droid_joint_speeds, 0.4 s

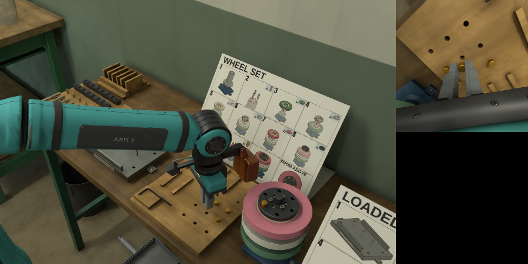R joints 45 -10 118 0 72 -5, 399 -337 884, 0 0 -100, 64 77 0, 12. Base. Camera -211 -608 1644, 70 34 -62, 44 -90 0

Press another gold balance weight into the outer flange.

[0.18, 0.05, -0.44, 0.00, 0.38, -0.36, 1.00, 0.000, 0.000, 0.000]
